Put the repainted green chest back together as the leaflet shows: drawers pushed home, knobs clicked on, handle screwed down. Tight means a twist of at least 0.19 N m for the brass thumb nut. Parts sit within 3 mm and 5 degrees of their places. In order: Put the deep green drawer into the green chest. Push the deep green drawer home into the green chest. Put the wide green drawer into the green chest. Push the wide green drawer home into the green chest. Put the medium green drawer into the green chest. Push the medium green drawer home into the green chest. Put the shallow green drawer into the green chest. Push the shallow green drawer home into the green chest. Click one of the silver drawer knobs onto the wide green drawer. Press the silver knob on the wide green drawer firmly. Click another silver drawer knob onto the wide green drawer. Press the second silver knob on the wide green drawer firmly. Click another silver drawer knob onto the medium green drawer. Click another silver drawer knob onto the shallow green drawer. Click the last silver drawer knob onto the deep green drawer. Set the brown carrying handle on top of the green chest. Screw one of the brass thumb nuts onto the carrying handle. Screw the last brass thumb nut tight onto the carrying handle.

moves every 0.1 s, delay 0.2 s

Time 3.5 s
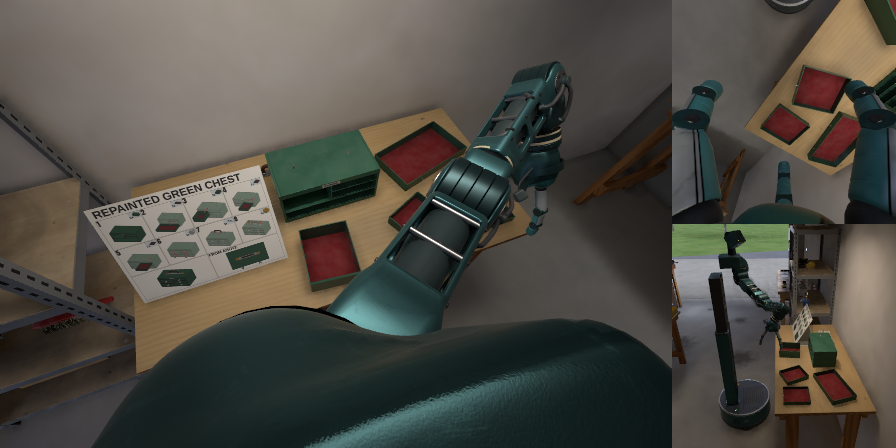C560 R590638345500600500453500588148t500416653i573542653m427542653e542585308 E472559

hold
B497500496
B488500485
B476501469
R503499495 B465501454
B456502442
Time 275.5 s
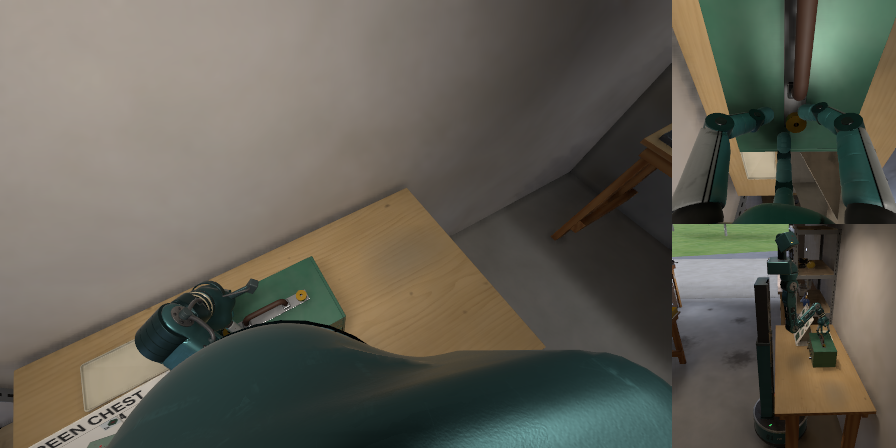C558 R438675291502600499499499400036t500477652i527515653m479512653e488647245 E474557

R526500505i498499499
R518501521t500508497i500500499
R495500523t500506498i501501500
R477500515t500501500
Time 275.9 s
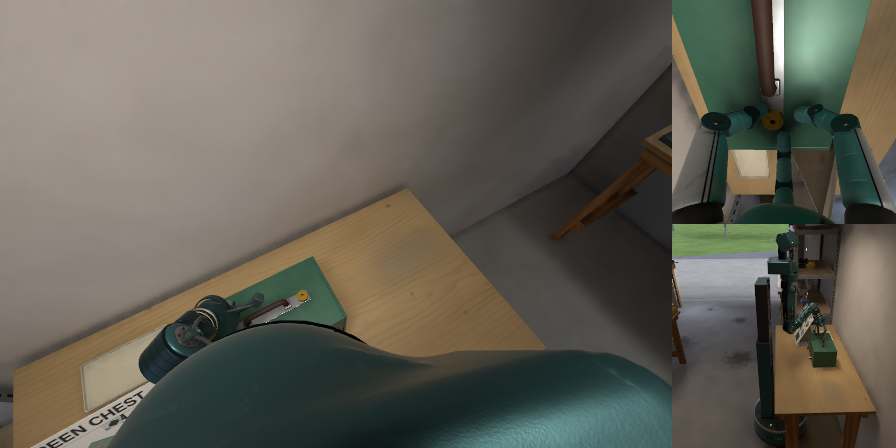C558 R443675287501600500499500400033t500472654i520511652m479512652e495647241 E474557

R475501496m509495498
R485500478t500499500m503498499
R504499475t500499500i493496499
R523499485i493496499m499500500
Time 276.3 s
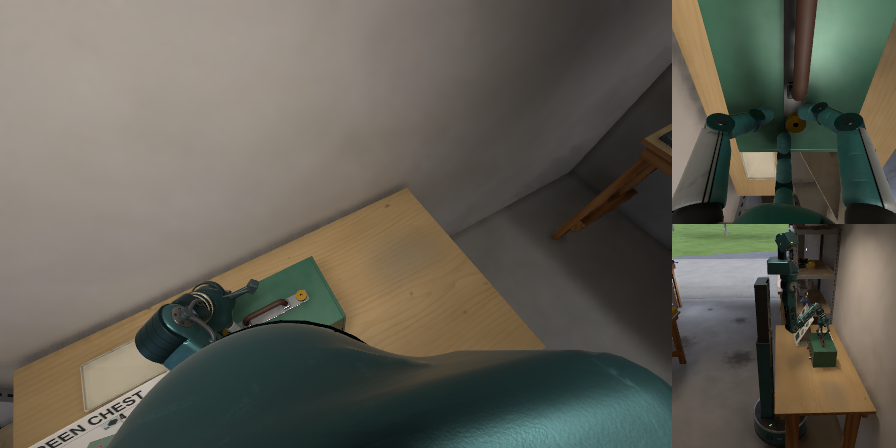C558 R437675289502600499499499400036t500477652i527516654m479512652e488647243 E474557

R526501505i498499500
R518502521t500508498
R495500523t500506498
R477500516t500501500
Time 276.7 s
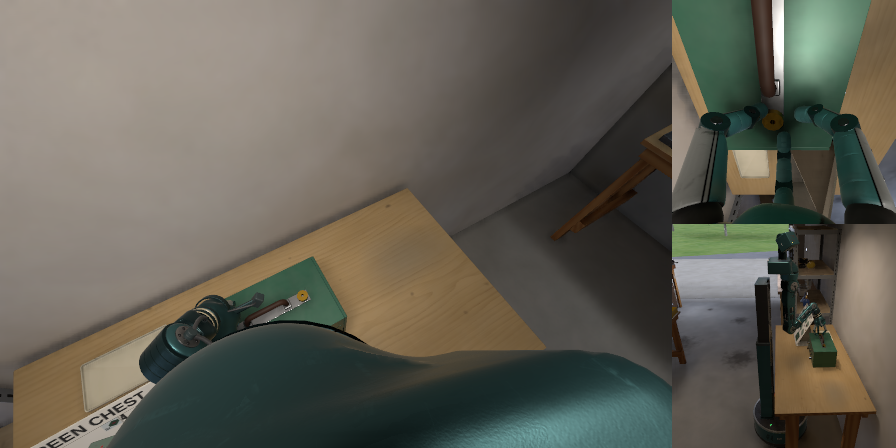C558 R444675287501600500499500400033t500472653i520512652m479512652e495648241 E474557

R475501496m509495498
R485500478t500499500m503498499
R504499475t500499500
R522499484i493496498
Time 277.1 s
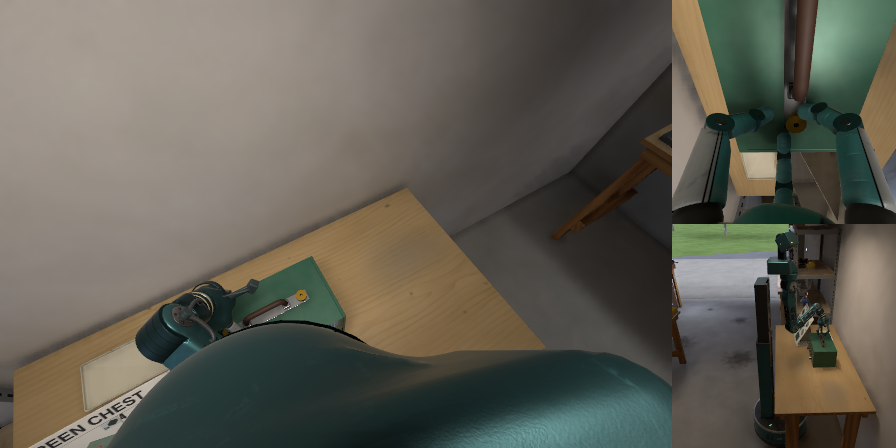C558 R437675289502600499499499400036t500477652i527516654m479512652e488647243 E474557

R526501505i498499499
R518501521t500508498
R495500523t500506498
R477500516t500501500i501501500
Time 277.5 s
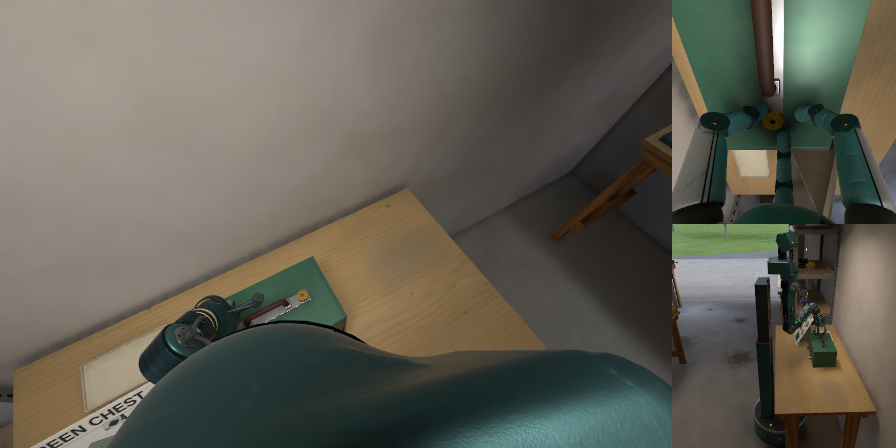C558 R443675287501600500499500400034t500471653i520512652m480512652e495648241 E474557

R475501497m508495498
R485500478m503498499
R505500474t500499500i493496498m501500500
R523499484i493496498
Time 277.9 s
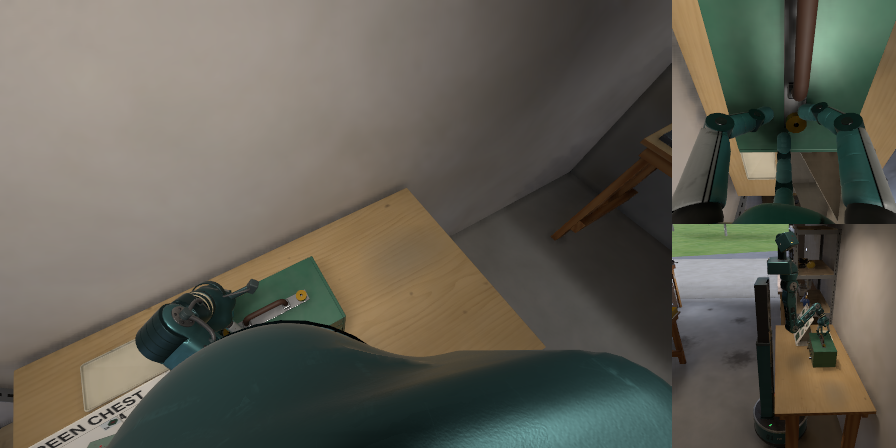C558 R438675291502600499499499400036t500476652i527516654m479512652e488647244 E474557

R526500505i498499500
R517501521t500509498
R494500524
R477500516t500501500
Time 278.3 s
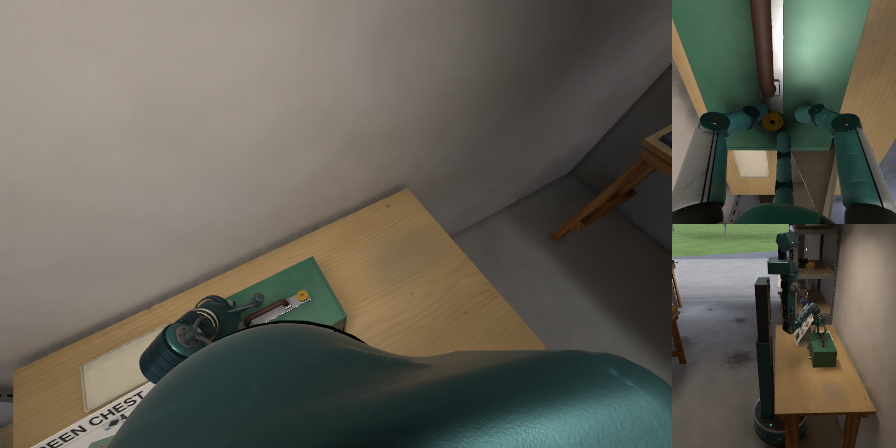C558 R444675287501600500499500400034t500472653i520512652m479512652e495648241 E474557

R475501496t500499500m508495498
R486501478m503498499
R505500475m501500500
R523499484i493496498
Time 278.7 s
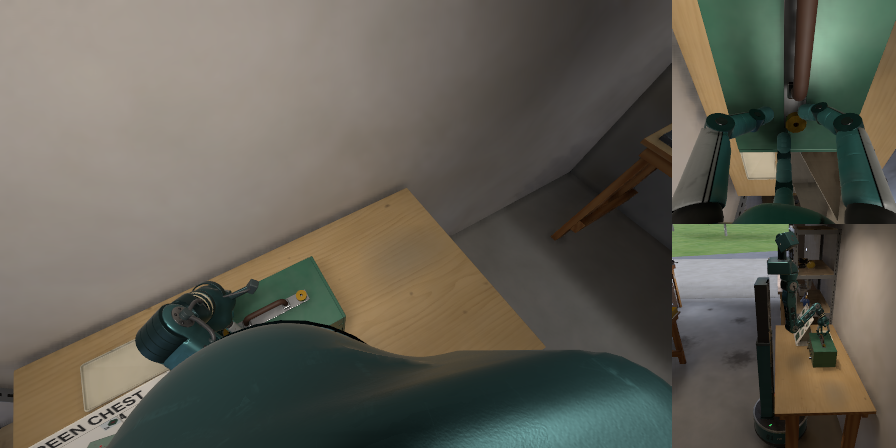C558 R437675289502600499499499400036t500476652i527516654m479512652e488647243 E474557

R525500505i498499499
R517501521t500509498
R494500524
R477500516t500501500
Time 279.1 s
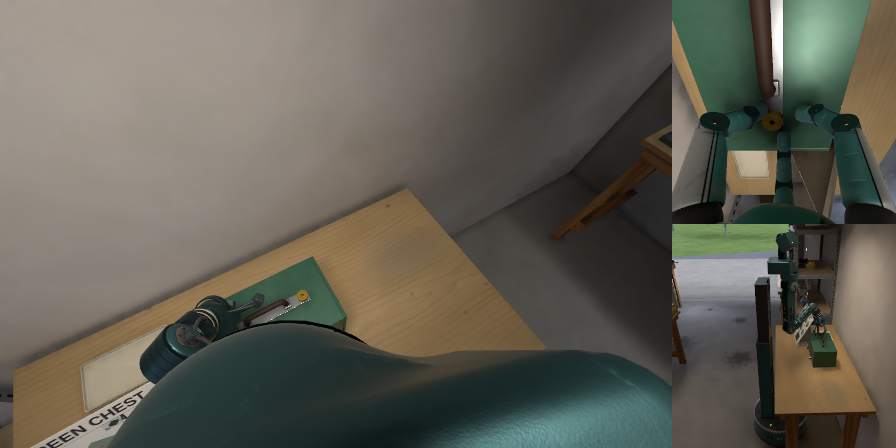C558 R444675287501600500499500400034t500472653i520512652m480512653e495648241 E474557

R475501496t500499500m508496497
R486501478m503498499
R505500475m501500500
R522499484i493496498
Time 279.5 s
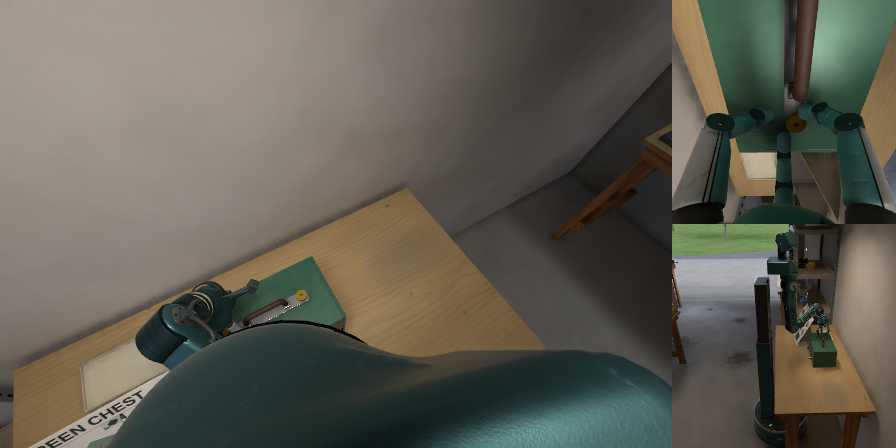C558 R438675291502600499499499400036t500477652i527516654m479512653e488647244 E474557

R525500505i498499500
R520501521t500508498
R510500519t500506499
R504500510t500500501
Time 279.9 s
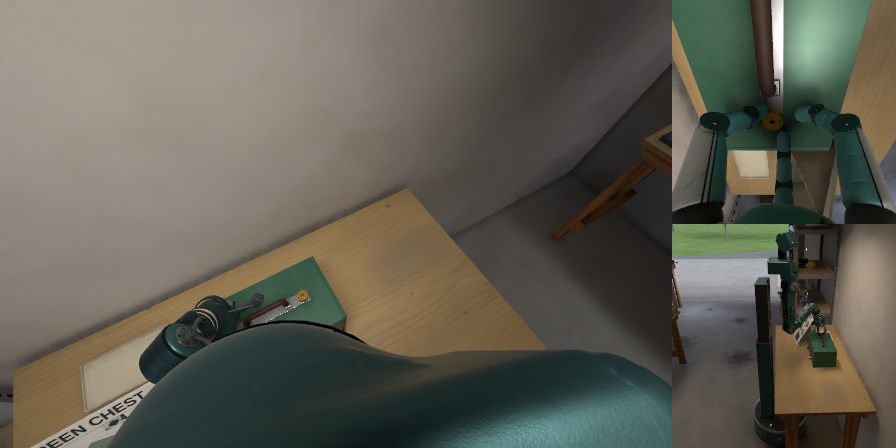C558 R443675287501600500499500400034t500471653i520512652m479512653e495648241 E474557

Rm511494496
R502501505t500499500m513493496
R502501504m514492495
R491500507m516491495
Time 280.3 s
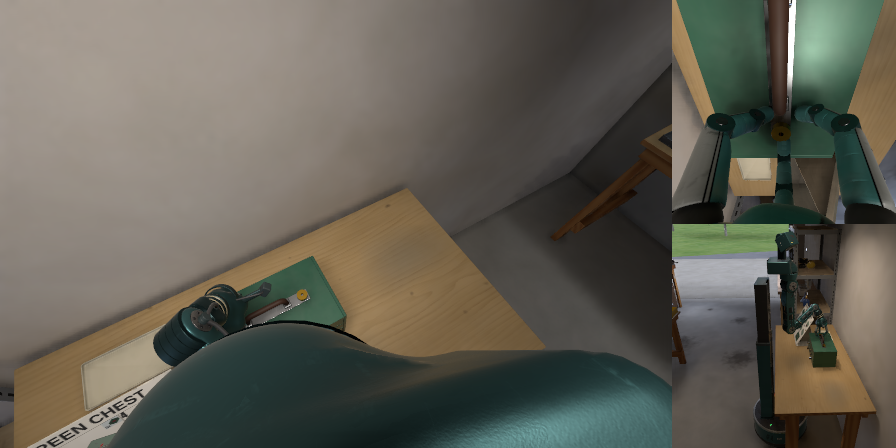C558 R445675291501600499499499400038t500477653i521512653m470517655e494648242 E474557

R478500509m518490494
R476500498m517490494
R483500480m508496497
R500500474m496502502
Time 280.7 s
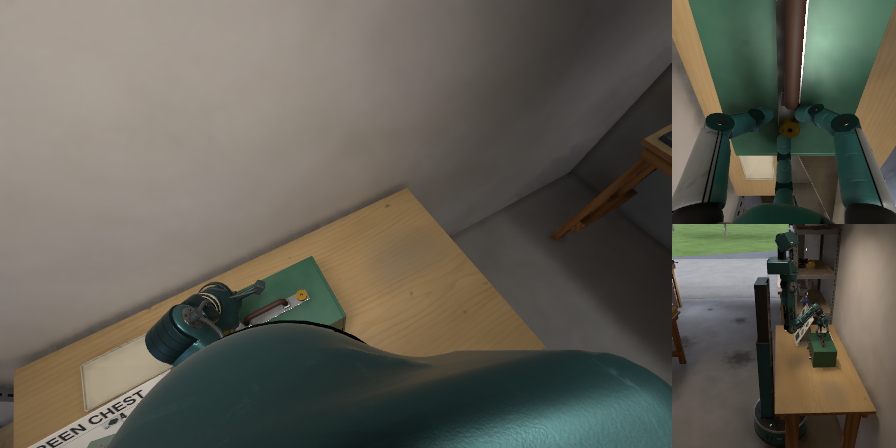C558 R440675293501600500499500400031t500476652i521512653m480512652e489647245 E474557

R519500481i493496497m492505503
R525500501i498499499
R521501519
R500500524t500507498m498501501
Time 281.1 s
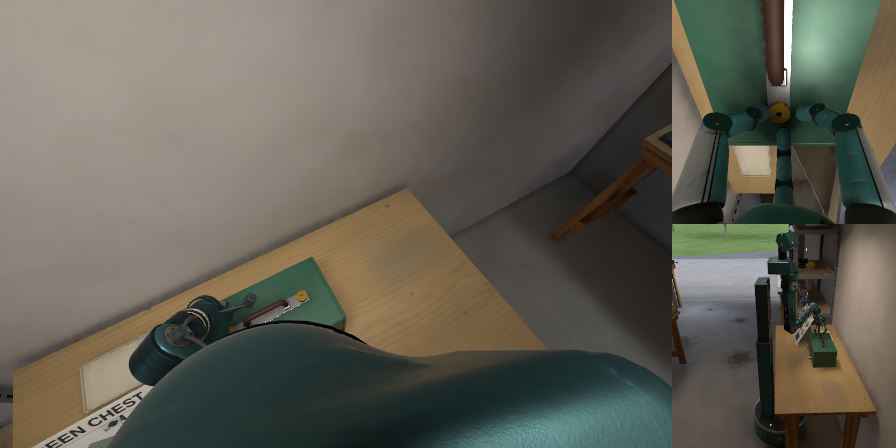C558 R440675286500600501499501400033t500469654i521512653m483510651e493647242 E474557

R480500518t500501500
R474501500m508495498
R482500480
R500500474m501499500
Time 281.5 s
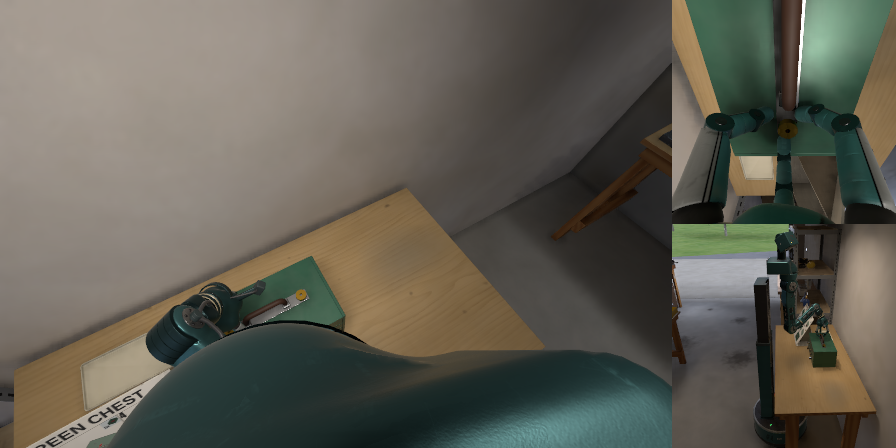C558 R439675293501600500498500400034t500477652i523513653m477513653e488647245 E474557

R520499481i493496498
R526500502
R521501519i499500500
R499500524t500507498
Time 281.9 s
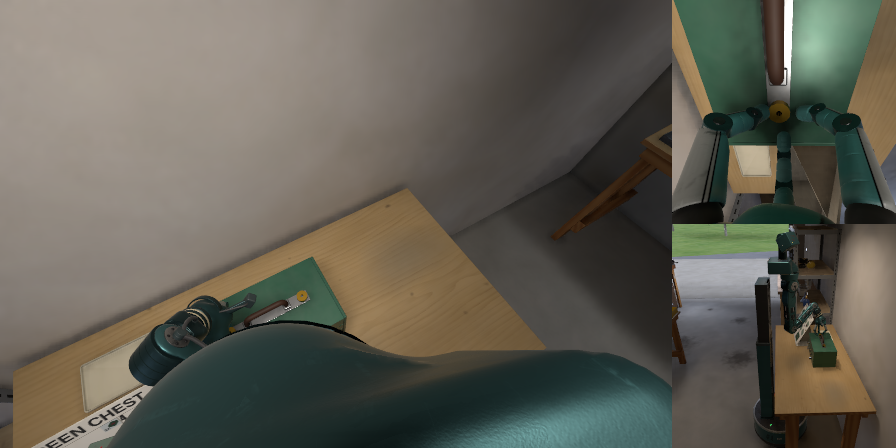C558 R442675285501600501499501400037t500468655i521512652m479512653e495647241 E474557

R479500518t500501500
R475501500t500499500m508495497
R483500480m504498498
R501500474m501500499
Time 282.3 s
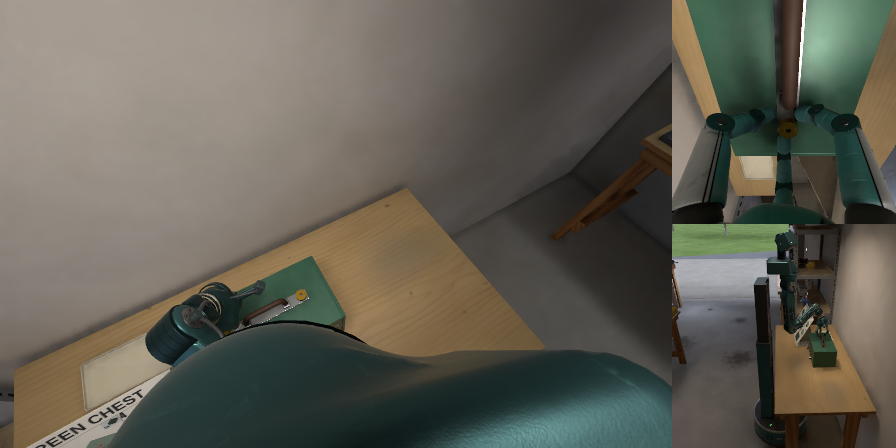C558 R439676293501600500498500400034t500477652i523514653m477513653e488647245 E474557

R520500481i493496497m499500500
R525500501i497499499
R521501519t500508498
R499500524t500508498i500500501
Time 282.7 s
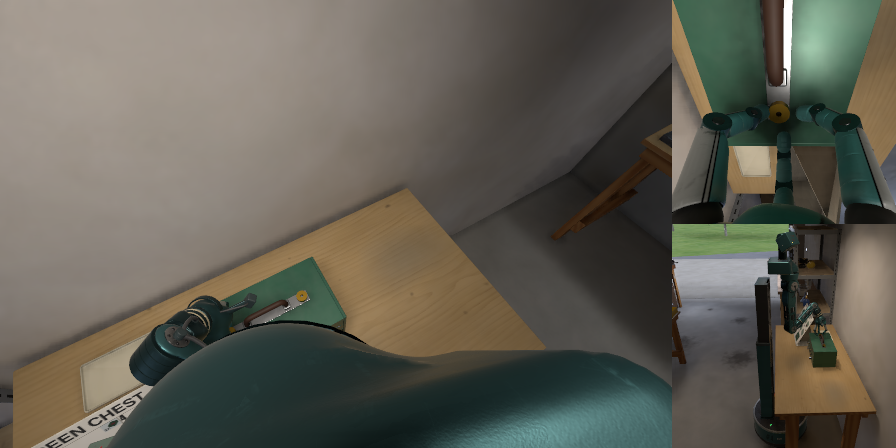C558 R442675285501600501499501400037t500468654i521512652m479512652e495647241 E474557

R479500519t500501500
R475500501t500498500m508496498
R483500480t500498501
R501500474i494497498m501499500
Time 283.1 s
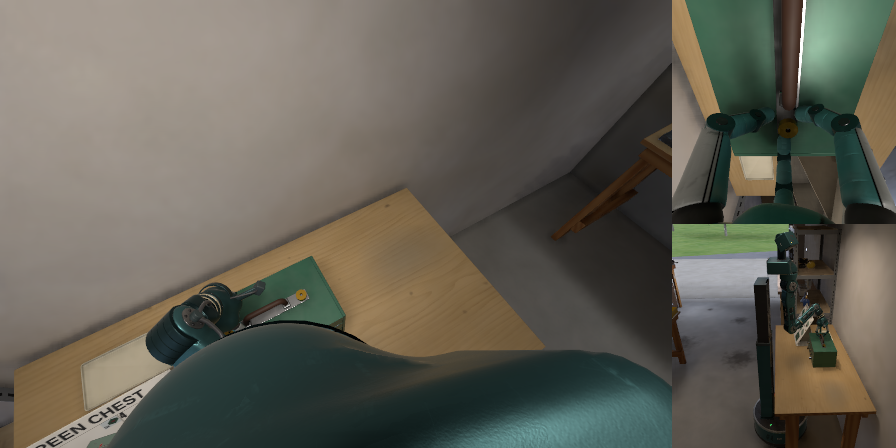C558 R440676293501600500499500400033t500478652i521512653m476514653e489647245 E474557

R520500481i492496497
R525500501i498499499
R520501519t500507498
R499500524t500507497
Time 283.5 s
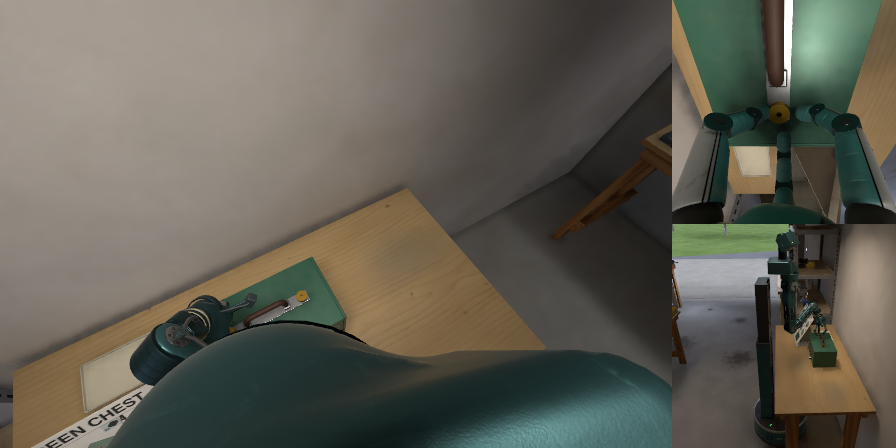C558 R440675286500600501499501400036t500469655i521512653m479512652e493647242 E474557

R480500518t500501499
R475501500t500499500m508495497
R482500480m504498499
R501500474m501500500
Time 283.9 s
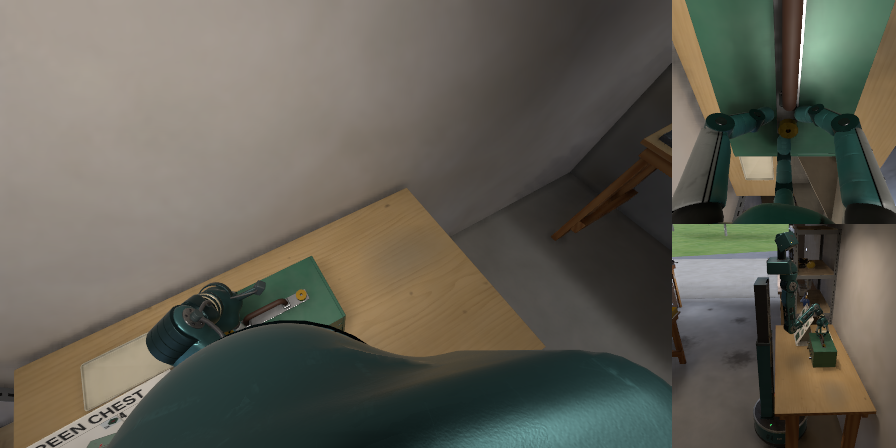C558 R440676293501600500499500400033t500477652i521512652m476514653e489647245 E474557

R520499481i492496498
R525500501i497498499
R520501519i499500500
R500500524t500507498
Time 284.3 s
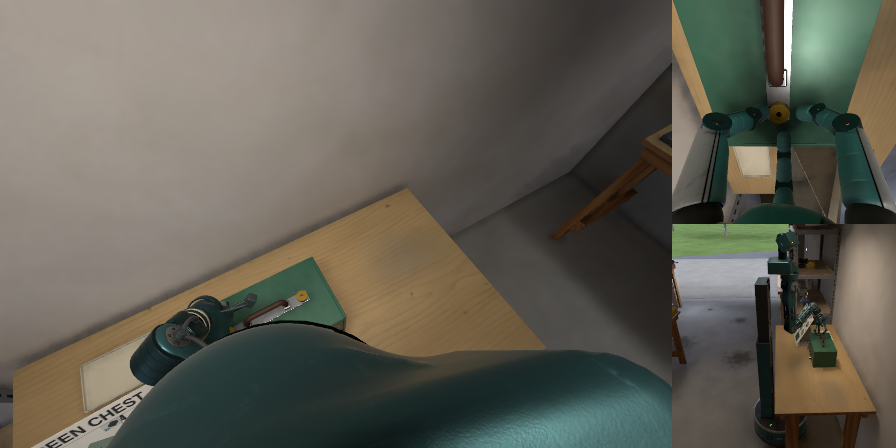C558 R440675286500600501499501400037t500469654i521512653m479512652e493647242 E474557

R480500518t500501500
R475501500m508495497
R482500480
R500500474t500499500m501499499
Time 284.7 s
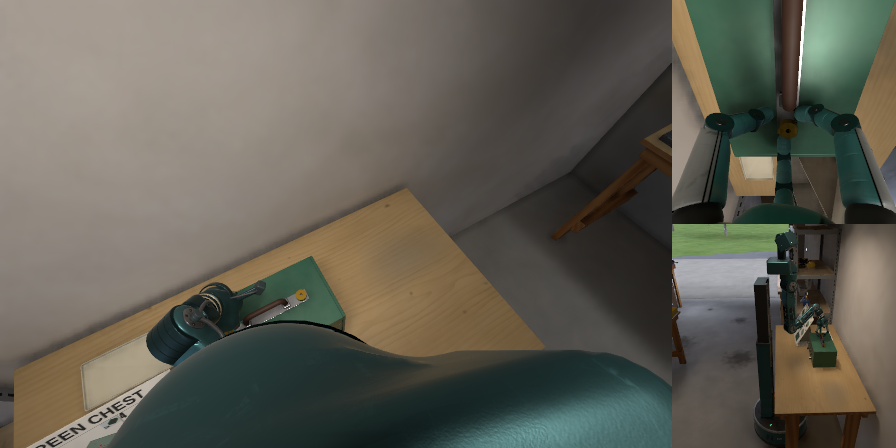C558 R440676293501600500499500400034t500477652i521512652m476514654e489647245 E474557

R520500481i493496497m500500501
R526500501i497498499
R521501519t500507499i499500500
R499500524t500507499
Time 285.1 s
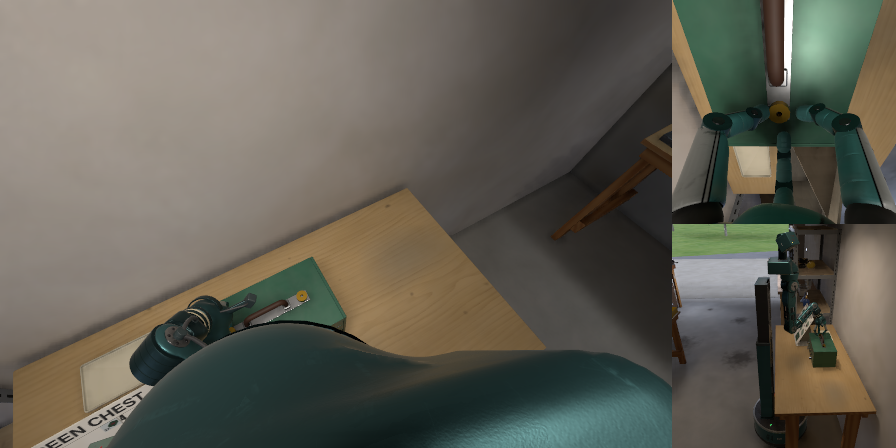C558 R440676286500600501499501400036t500469654i521512653m479512652e493647242 E474557

R479500519t500501500
R475501501t500499500m507496497
R483500480
R501500474t500499500
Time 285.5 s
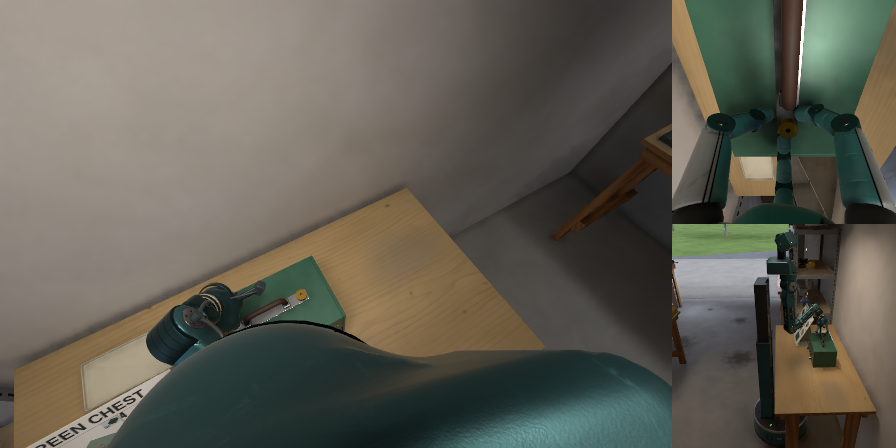C558 R440676293501600500499500400033t500477652i521512652m476514654e489647245 E474557

R519500481i492496497
R525500501i497499499m499500500
R521501519t500507498
R500500523t500507498i501500500
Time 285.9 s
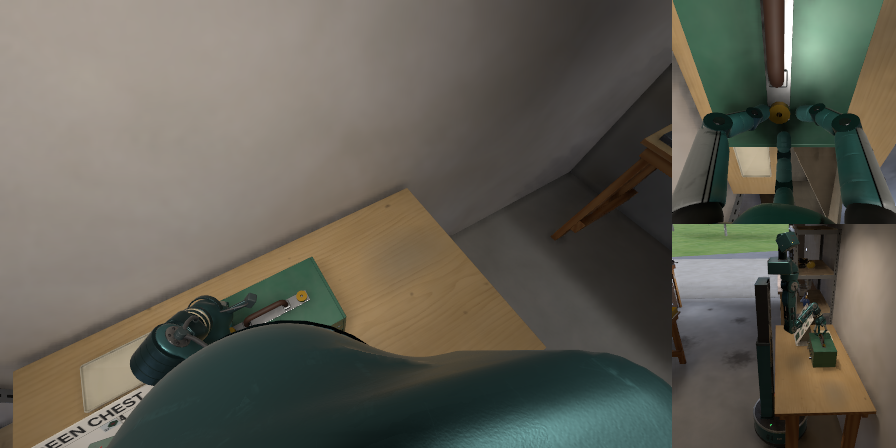C558 R440676286500600501499501400036t500469654i521512653m480512652e493647242 E474557

R479500518t500501500
R475500501m508495498
R483500480t500499500m504498499
R501500474t500499500m501499500
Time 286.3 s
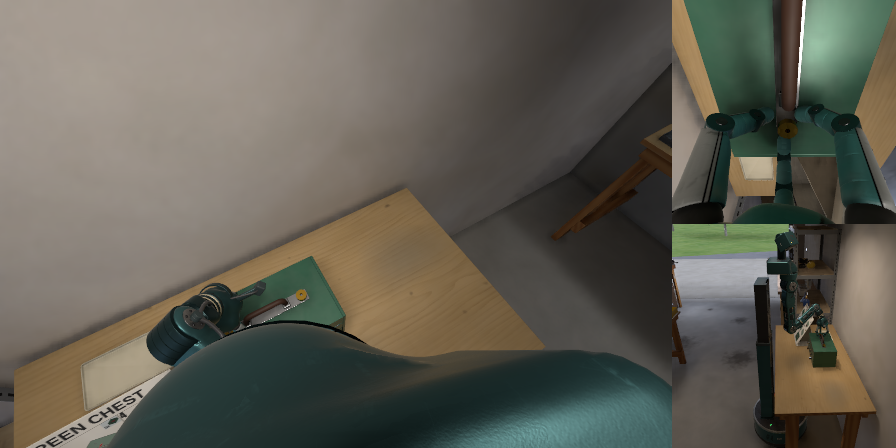C558 R440676293501600500499500400033t500477652i521512652m476514653e489647245 E474557

R520500481i492496498
R525500501i497498499
R521501519t500507498i499500500
R500500524t500507498
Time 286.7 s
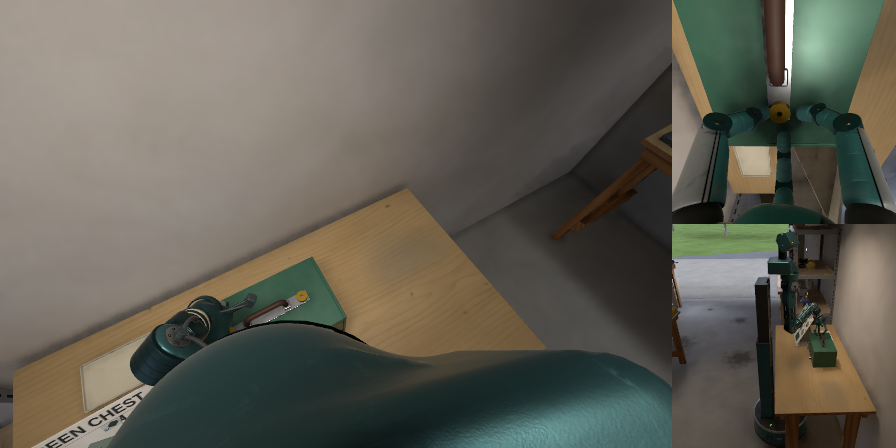C558 R440676286500600501499501400037t500469654i522512652m479512652e493647242 E474557

R479500519t500501500
R475501501m508496498
R482500481500499500500t500499501
R496499481500489501500m501499500
